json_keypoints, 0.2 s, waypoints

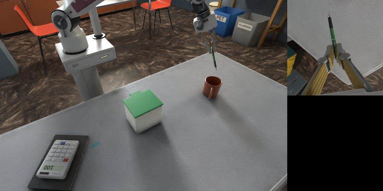R 531 602 907, 31 28 -91, -64 -64 -42, 9. Camera 1040 -100 1335, -64 34 -69, 51 86 -5
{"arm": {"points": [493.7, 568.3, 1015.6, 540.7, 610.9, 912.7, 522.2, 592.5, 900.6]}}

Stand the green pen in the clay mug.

{"arm": {"points": [522.2, 544.0, 1037.6, 562.3, 592.1, 934.7, 546.8, 582.5, 926.2]}}
